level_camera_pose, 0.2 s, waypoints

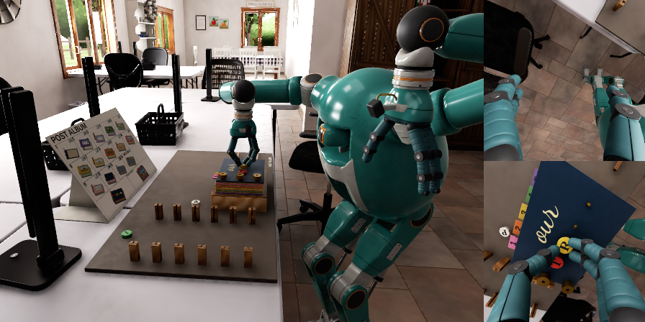R 9 395 1038, 1 100 0, 90 -1 43, 12, tips 0 -15 146, 12 14 146, -12 14 147. L 281 222 555, 0 100 0, -35 0 94, 126, tips 0 75 145, 12 -74 147, -12 -74 147. Base. Camera 1275, 0 35 94, 100 -1 0
R502599509501600500590499543012t500500500i500500500m500500500 L570556389500600500465500594126t500500500i500500500m500500500 B500500500

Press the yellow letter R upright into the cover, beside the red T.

R502599509501600500590499543013t500499500m500499500
